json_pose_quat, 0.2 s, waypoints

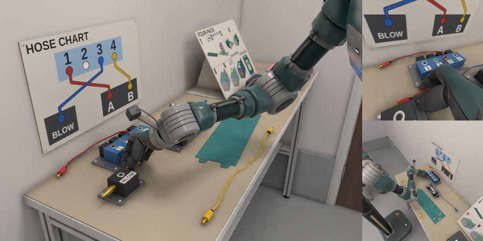R 572 -15 24, 42 31 -85, 59 -81 0, 8, tips 15 31 125, 16 63 126, 6 43 74, -10 40 66, -22 39 60. Base. Camera 232 612 488, 26 -87 -43, -96 -29 0
{"arm": {"position": [0.572, -0.015, 0.024], "rotation": [0.084, -0.915, -0.298, -0.260], "gripper": 0.008, "thumb": [0.015, 0.031, 0.125], "index": [0.016, 0.063, 0.126], "middle": [0.006, 0.043, 0.074], "ring": [-0.010, 0.040, 0.066], "little": [-0.022, 0.039, 0.060]}, "base": [0.000, 0.000, 0.000]}

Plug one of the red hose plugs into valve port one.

{"arm": {"gripper": 0.002, "thumb": [0.015, 0.036, 0.125], "index": [0.016, 0.059, 0.126], "middle": [0.006, 0.044, 0.074], "ring": [-0.010, 0.040, 0.065], "little": [-0.021, 0.039, 0.059]}}
